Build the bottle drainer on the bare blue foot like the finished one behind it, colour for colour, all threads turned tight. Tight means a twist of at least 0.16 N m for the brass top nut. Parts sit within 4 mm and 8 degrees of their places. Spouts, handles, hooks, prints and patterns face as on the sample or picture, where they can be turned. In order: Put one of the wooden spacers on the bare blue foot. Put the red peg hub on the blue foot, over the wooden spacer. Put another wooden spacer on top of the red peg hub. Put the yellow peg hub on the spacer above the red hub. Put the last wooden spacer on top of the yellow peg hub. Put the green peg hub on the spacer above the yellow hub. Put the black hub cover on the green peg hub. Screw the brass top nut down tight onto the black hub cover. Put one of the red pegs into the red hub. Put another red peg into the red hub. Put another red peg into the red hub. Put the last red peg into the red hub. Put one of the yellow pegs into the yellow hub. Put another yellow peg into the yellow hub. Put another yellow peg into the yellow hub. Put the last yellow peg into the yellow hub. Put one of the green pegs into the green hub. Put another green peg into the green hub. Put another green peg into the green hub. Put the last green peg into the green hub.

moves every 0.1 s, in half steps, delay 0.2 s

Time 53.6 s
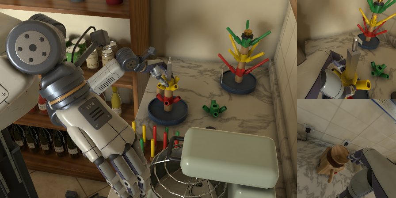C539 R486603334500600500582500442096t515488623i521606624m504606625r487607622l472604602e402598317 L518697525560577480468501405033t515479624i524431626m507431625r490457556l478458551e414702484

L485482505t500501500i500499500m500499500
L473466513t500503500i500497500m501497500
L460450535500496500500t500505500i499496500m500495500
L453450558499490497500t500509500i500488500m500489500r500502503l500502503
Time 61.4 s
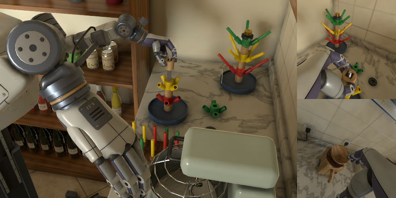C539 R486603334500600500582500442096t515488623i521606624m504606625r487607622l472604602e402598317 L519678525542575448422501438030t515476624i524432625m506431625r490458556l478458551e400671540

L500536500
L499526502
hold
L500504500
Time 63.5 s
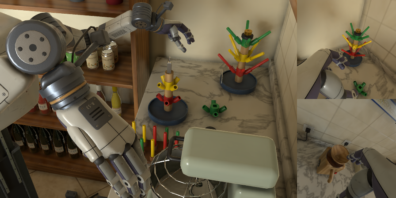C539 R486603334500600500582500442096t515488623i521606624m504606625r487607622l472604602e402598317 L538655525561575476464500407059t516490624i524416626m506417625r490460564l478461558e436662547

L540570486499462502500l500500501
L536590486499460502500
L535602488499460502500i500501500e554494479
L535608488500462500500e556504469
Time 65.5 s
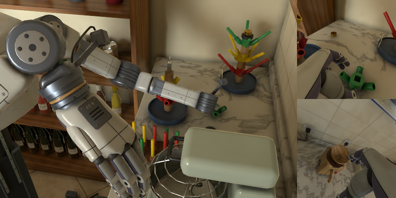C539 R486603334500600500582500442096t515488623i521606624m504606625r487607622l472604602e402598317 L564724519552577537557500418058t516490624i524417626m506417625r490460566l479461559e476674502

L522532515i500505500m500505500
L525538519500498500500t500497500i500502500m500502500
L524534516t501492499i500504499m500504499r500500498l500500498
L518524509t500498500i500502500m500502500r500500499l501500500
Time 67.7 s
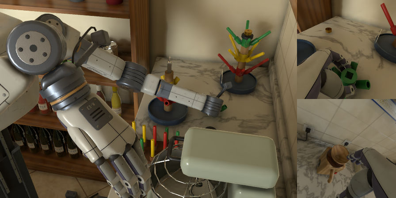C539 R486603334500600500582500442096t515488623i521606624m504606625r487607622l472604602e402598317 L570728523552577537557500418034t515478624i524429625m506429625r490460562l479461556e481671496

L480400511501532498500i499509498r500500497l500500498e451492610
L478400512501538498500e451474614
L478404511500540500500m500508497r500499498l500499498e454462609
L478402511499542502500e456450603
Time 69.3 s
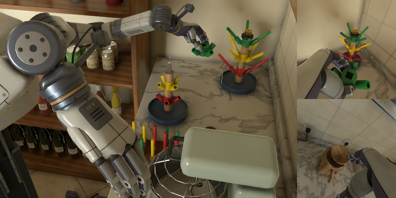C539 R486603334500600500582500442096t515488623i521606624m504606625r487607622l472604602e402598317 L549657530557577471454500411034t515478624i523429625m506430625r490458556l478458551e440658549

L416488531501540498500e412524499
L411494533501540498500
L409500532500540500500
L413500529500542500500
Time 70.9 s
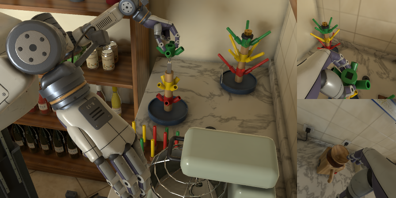C539 R486603334500600500582500442096t515488623i521606624m504606625r487607622l472604602e402598317 L519657525529577443411500455034t515478624i524429625m506430625r490458556l478458551e414667546

L498530499
L498532499502498501500
L500532500e485504494
L500534500
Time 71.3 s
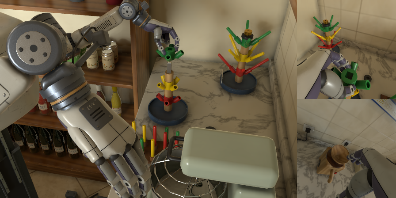C539 R486603334500600500582500442096t515488623i521606624m504606625r487607622l472604602e402598317 L519663525529578445412500453034t515478624i524429625m506430625r490458556l478458551e412669544

L499538502
L499542502
L500540500
L500538500
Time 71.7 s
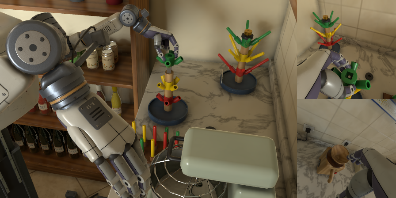C539 R486603334500600500582500442096t515488623i521606624m504606625r487607622l472604602e402598317 L519670525529578445412500453034t515478624i524429625m506430625r490458556l478458551e408671542

L500530500
L500524500
hold
L500504500
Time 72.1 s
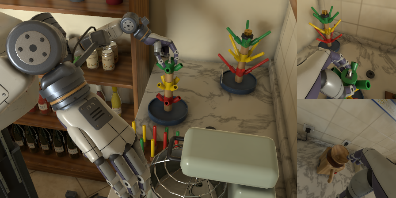C539 R486603334500600500582500442096t515488623i521606624m504606625r487607622l472604602e402598317 L519677525529578445412500453034t515478624i524429625m506430625r490458556l478458551e406673540

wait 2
L499498502t501491499i500504500m500504499r500499500
L498494504t500501500i500501500m500501500r500500499
L493482512t500502500i500498500m500498500r500501500
L487466523t500504500i500496500m500496500r500501500
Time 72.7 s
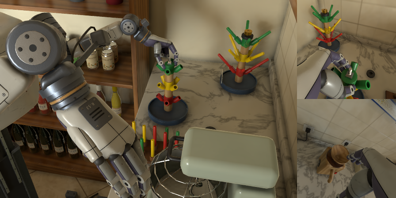C539 R486603334500600500582500442096t515488623i521606624m504606625r487607622l472604602e402598317 L519677525529578445412500453035t515479624i524429626m506429626r490458556l478458551e406673539

L483458530t500507500i500492500m500491500r500501502l500501501
L484460528t500505500m500493500r500499504l501502505
L491476518i500496500r500501505l500501504
Ll501502504
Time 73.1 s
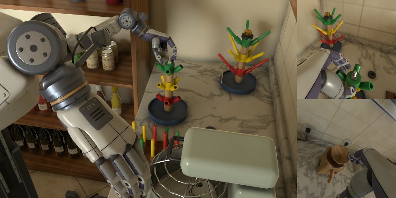C539 R486603334500600500582500442096t515488623i521606624m504606625r487607622l472604602e402598317 L516671530530578445412500453046t515484624i524423626m506423626r490459557l478459551e406670542

Lr500501506l500501504
Ll501501504
hold
L503500499l500500502 B500499502
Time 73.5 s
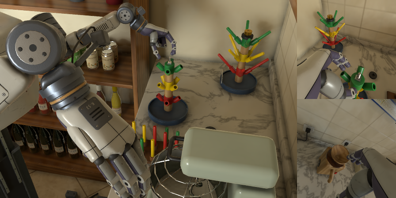C539 R486603334500600500582500442096t515488623i521606624m504606625r487607622l472604602e402598317 L515669531529578445412500453050t515486624i524421626m506421626r490460563l478461557e406670542

L506500496500502500500l500500501 B501498504
L512500492500504500500 B502497507
L519500486500506500500 B502496511
L523500481500506500500 B502494514
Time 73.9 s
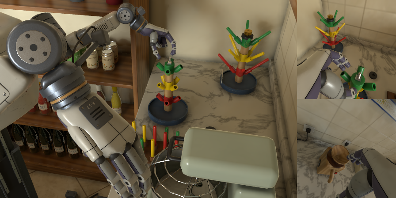C539 R486603335500600500582500443096t515488623i521606624m504606625r487607622l472604602e403598317 L515669531529578445412500453050t515486624i524421626m506421626r490460566l478461559e406669542

L526500481500506500500 B503493516
L527498479500508500500 B504491518
L533500476500508500500 B504491521
L535500472500508500500 B503490523
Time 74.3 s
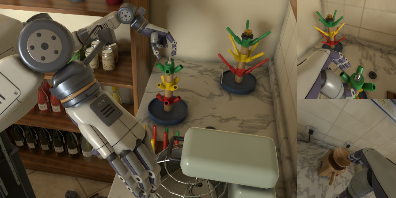C539 R490603337500600500584500446096t515488623i521606624m504606625r487607622l472604602e408598315 L516669531529578445412500453050t515486624i524421626m506421626r490460566l479461560e406669542

L537500474500510500500 B503490523
L538500474500510500500 B504489524
L537500472500510500500 B504489524
L539500471500510500500 B503489524
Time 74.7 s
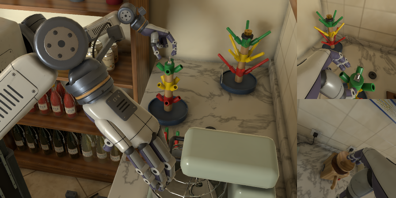C539 R496603340500600500588500452096t515488623i521606624m504606625r487607622l472604602e415598314 L516669531529578444411499454050t515486624i524421626m506421626r490460566l479461560e406667542

L538498471500510500500 B503489523
L536500475500508500500e534484513 B503489522
L534500476500508500500 B502490520
L530500479500508500500 B502492519
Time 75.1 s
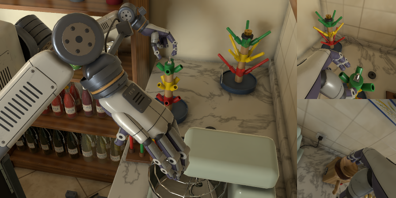C539 R501603344500600500591500458096t515488623i521606624m504606625r487607622l472604602e422598312 L516669530528578444411499454050t515486624i524421626m506421626r490460566l479461560e405665542

L527498482500506500500 B502493516
L523502487500504500500 B501494514
L518502488500504500500 B501495511
L511500491 B501496508
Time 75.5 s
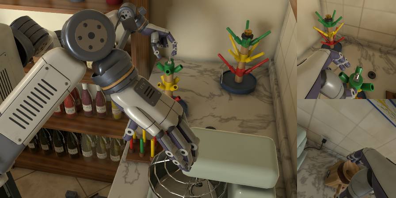C539 R504603347500600500593500462096t515488623i521606624m504606625r487607622l472604602e426598312 L516669530528578444411499454050t515486624i524421626m506421626r490460566l479461560e404663543

L506498495 B500497504
hold
L500500500
hold
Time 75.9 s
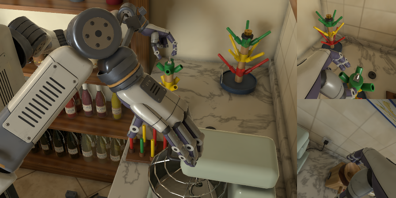C539 R505603349500600500593500464096t515488623i521606624m504606625r487607622l472604602e428598311 L516669530529578445412499453050t515486624i524421626m506421626r490460566l479461560e403662542

hold
hold
hold
hold
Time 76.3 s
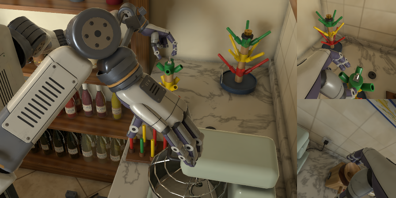C539 R505603349500600500593500464096t515488623i521606624m504606625r487607622l472604602e428598311 L516669530529578445412499453050t515486624i524421626m506421626r490460566l479461560e403662542

Le507516490
Le517534477
Le524544468
Le528544466
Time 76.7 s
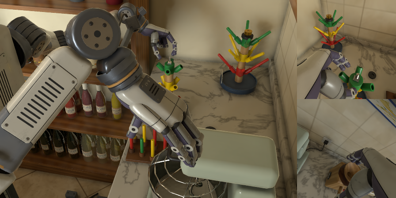C539 R505603349500600500593500464096t515488623i521606624m504606625r487607622l472604602e428598311 L516669530529578445412499453050t515486624i524421626m506421626r490460566l479461560e405666540

Le529542464
hold
Le511512488
hold
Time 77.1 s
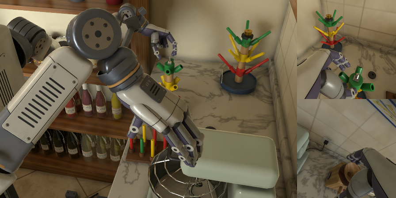C539 R505603349500600500593500464096t515488623i521606624m504606625r487607622l472604602e428598311 L516669530529578445412499453050t515486624i524421626m506421626r490460566l479461560e410673534

hold
hold
L518500486506500502500t500510500i500490500m500490500
L538502469509502504500
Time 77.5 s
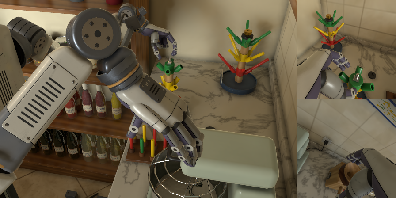C539 R505603349500600500593500464096t515488623i521606624m504606625r487607622l472604602e428598311 L516669530529578445412499453050t515486624i524421626m506421626r490460566l479461560e410674533

L561504448517502507500
L576512437520502510500
L585522429524502511500
L584536427526502512500
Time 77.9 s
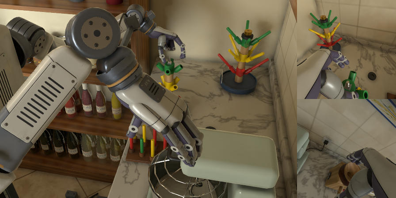C539 R505603349500600500593500464096t515488623i521606624m504606625r487607622l472604602e428598312 L527670521524585453411500454069t515495624i524411626m506411626r490460566l479461560e420668537

L577550433526502512500
L571564441524502511500
L564576448524502511500
L557586450524502511500
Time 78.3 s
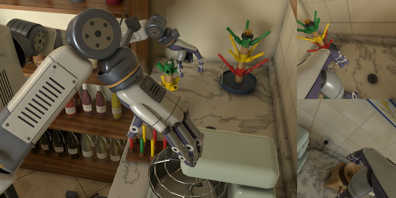C539 R505603349500600500593500464096t515488623i521606624m504606625r487607622l472604602e428598312 L543680508515594469410500456070t515496624i524411626m506411626r490460566l479461560e437659537

L553592452524502511500
L552596454524502511500
L549596454523504509500
L546598455522504511500
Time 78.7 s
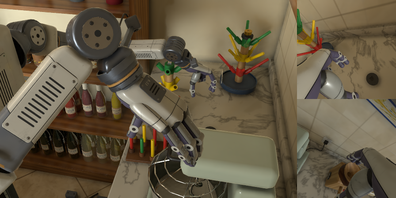C539 R505603349500600500593500464096t515488623i521606624m504606625r487607622l472604602e428598312 L554699500507599485410500457070t515496624i524411626m506411626r490460566l479461560e450664525

L539598464518502509500
L530596473515500506500
L516582485
L506558492503500500500
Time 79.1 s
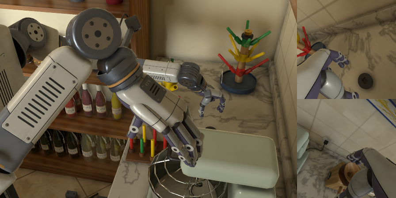C539 R505603349500600500593500464096t515488623i521606624m504606625r487607622l472604602e428598312 L562718493500600499409500459070t515496624i524411626m506411626r490460566l479461560e459669510

L498532499
hold
L500502500500500500500
hold
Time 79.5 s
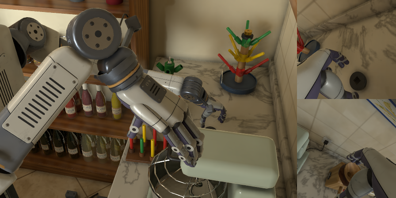C539 R505603349500600500593500464096t515488623i521606624m504606625r487607622l472604602e428598312 L562726492500600500409500459070t515496624i524411626m506411626r490460566l479461560e460671506

hold
L500522500t500494500i500504500m500505500
L500544500
L497554500i500504500m500505500
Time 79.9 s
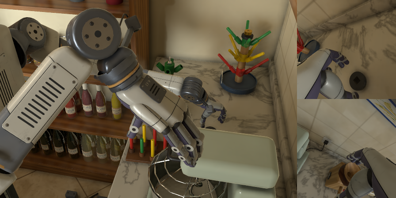C539 R505603349500600500593500464096t515488623i521606624m504606625r487607622l472604602e428598311 L563728492500600500409500459068t515495624i524412626m506412626r490460566l479461560e460671505

L500544500i500500499m500501500
L500530500t501493500i500503500m500503499r500500499l500500499
L500516500t500498500i500501500m500502500r500500501l501500500
Lt500493500i500504500m500504499r500500499l500500499
